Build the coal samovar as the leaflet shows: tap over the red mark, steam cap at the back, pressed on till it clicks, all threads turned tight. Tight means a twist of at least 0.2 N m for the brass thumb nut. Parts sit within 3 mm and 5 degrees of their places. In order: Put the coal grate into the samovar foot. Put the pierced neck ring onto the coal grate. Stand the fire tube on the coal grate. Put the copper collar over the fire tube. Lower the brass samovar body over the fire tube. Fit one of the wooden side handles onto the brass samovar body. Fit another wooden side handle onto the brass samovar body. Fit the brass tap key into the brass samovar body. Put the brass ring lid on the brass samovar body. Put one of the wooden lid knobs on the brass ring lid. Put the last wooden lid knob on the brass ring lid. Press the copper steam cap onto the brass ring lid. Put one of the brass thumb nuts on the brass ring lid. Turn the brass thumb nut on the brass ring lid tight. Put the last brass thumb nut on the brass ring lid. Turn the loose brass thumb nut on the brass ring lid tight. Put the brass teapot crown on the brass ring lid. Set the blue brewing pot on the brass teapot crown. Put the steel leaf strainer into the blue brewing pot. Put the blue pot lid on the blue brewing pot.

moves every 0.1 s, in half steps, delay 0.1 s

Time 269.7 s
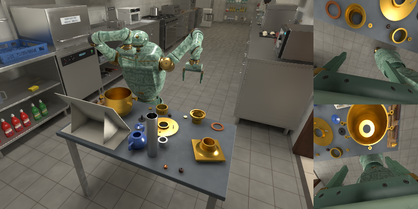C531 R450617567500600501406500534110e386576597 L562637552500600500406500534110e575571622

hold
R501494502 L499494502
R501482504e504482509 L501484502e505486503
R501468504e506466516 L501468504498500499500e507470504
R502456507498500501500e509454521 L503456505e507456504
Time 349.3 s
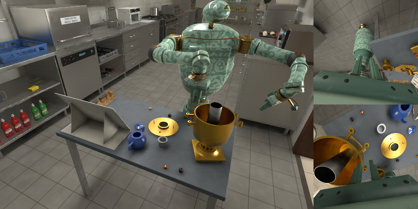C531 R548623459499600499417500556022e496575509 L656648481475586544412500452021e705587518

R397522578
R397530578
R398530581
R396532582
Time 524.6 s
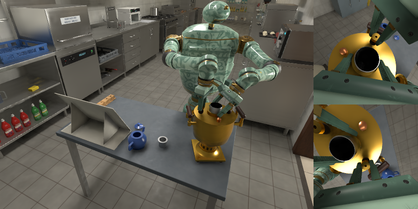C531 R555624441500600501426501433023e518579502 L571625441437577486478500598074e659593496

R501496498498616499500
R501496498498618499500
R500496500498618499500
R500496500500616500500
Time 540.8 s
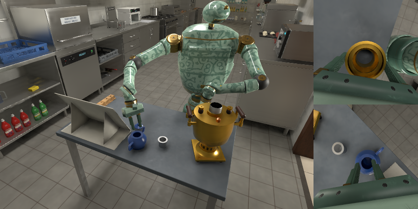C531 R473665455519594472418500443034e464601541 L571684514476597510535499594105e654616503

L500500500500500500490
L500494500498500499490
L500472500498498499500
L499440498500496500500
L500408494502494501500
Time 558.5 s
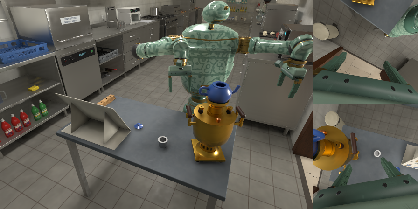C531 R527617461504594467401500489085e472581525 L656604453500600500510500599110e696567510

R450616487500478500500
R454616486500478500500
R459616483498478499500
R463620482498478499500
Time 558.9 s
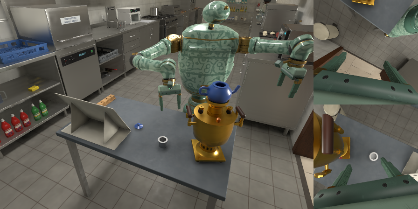C531 R517643457510594468404500472085e468596532 L656604453500600500510500599110e696567510

R467620483498478499500
R475620485498478499500
R480614489498480499500
R487598493498482499500
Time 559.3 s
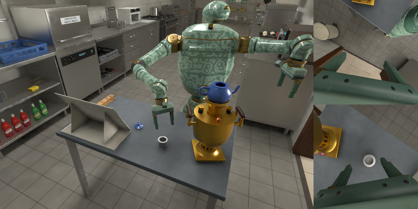C531 R512666455515594470409501458085e470605535 L656604453500600500510500599110e696567510

R495576495498486501500
R501542498
R502512501500498500500
hold
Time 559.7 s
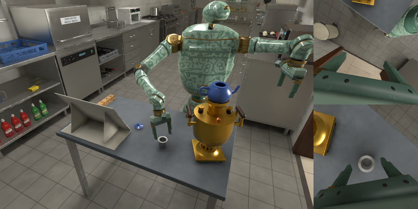C531 R510679454517594470413500451085e473612535 L656604453500600500510500599110e696567510

hold
R503526497498502499491
R503548495
R503538497
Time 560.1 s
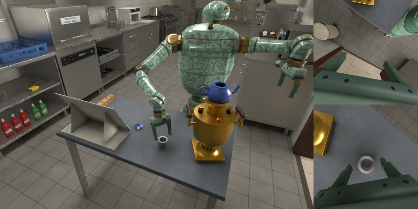C531 R511684453517594470413500451076e475614534 L656604453500600500510500599110e696567510

hold
R499500502500500500500
hold
hold
hold
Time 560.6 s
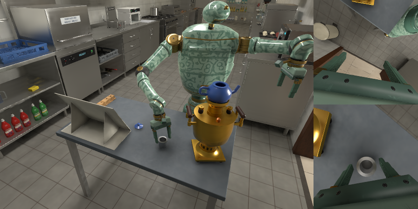C531 R511686453517594470413500451076e476615534 L656604453500600500510500599110e696567510

R500498500500500500460
R500498500500500500460
R500498500500500500460
R500498500500500500490
R499484502500498500490
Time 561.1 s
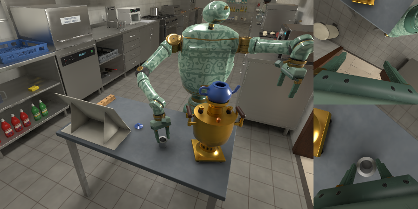C531 R511686453517594470413500451057e476615534 L656604453500600500510500599110e696567510

R501460504500498500490
R497428510500496500500
R492400521500492500500
R490382530500490500500
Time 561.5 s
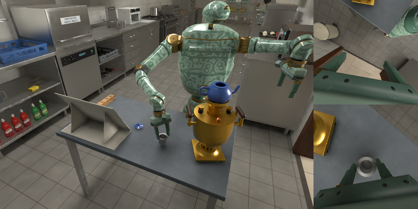C531 R510675454517594470414500449057e471609536 L656604453500600500510500599110e696567510

R493374535501488498500
R497374534502486499500
R502372532502486499500
R507372529502488501500e480438505
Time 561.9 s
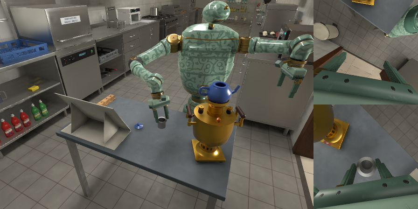C531 R509649461520594471419500441057e463597541 L656604453500600500510500599110e696567510

R512370526502488501500
R521370522502488501500
R529372516501488498500
R537374510501488498500
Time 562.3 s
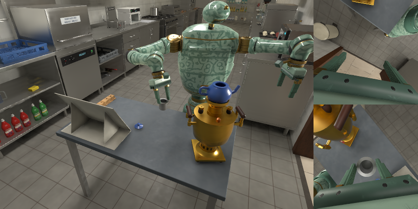C531 R512621466522594473424499435057e462585539 L656604453500600500510500599110e696567510

R547376504502486501500
R557380494502486501500
R570386487500488500500
R578394477500488500500
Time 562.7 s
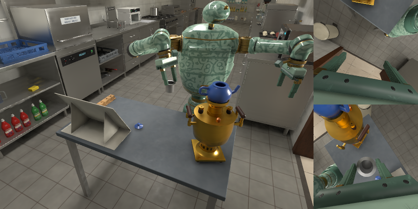C531 R523595466525594476431500428057e469572529 L656604453500600500510500599110e696567510

R586406471500488500500
R595418463498488499500
R599430454498488499500
R605444447498488499500
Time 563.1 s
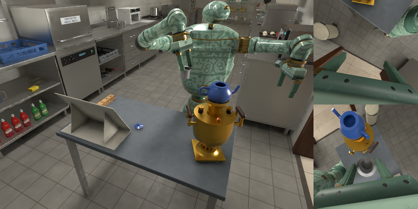C531 R541576459527594479438500422057e488558516 L656604453500600500510500599110e696567510

R608458442498490499500
R607474439498490499500
R606488435496488499500
R591508443496490499500
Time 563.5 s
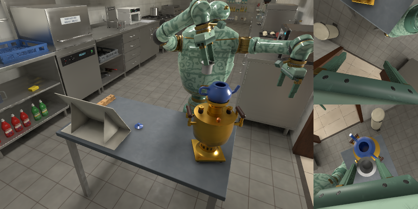C531 R564568446529594483445501417057e517551507 L656604453500600500510500599110e696567510

R566524460496494499500
R538526475498496501500
R513514489
R501504496498500499500
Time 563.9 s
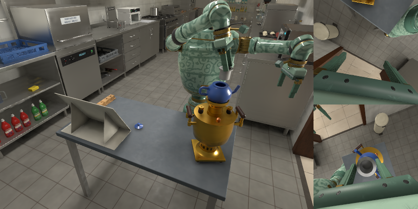C531 R577572439529594483449501414057e532551506 L657604453500600500510500599110e696567510

hold
hold
R488512507
R478526513
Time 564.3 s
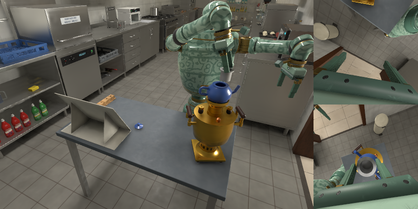C531 R577573438529594482449500414057e532552506 L656604453500600500510500599110e696567510

R479536509
R491536504
R499522502
hold
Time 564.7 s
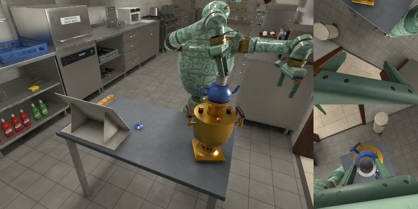C531 R574580439529594482449500414057e522558504 L656604453500600500510500599110e696567510

hold
hold
hold
R501522502
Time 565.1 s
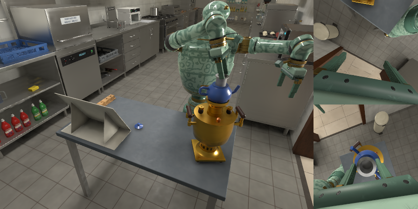C531 R574580439529594483449500414057e522558504 L656604453500600500510500599110e696567510

R501544502
R498546499
R500534500
R501518502
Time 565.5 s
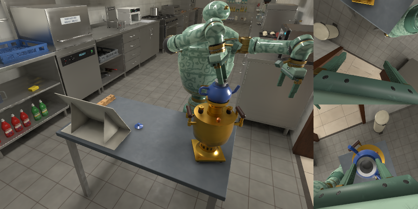C531 R574588439529594482449500414057e519564503 L656604453500600500510500599110e696567510

hold
hold
hold
hold
R499500502500500500511
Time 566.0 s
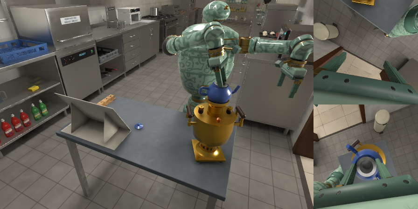C531 R574590440530594483449500414057e518565503 L656604453500600500510500599110e696567510

hold
hold
hold
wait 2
R498474501500502500500
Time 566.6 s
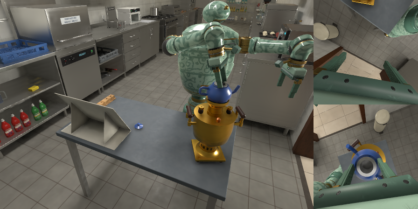C531 R574590440530594483449500414068e518565503 L656604453500600500510500599110e696567510

R491448504500504500500
R468442520500508500500
R438454538499512502500
R410480551501516502500
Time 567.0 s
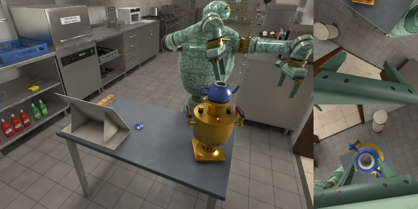C531 R567580443528594481444500417068e512559506 L657604453500600500510500599110e696567510

R396508558502518501500
R393534561502518501500
R395550561504518501500
R400560559504518501500
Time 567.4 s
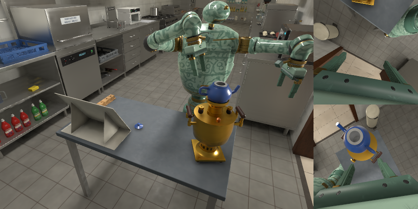C531 R545585455525594477433499426068e486564515 L656604453500600500510500599110e696567510

R404566558504518501500
R407572554504520501500
R410578553504518501500
R412584551504518501500
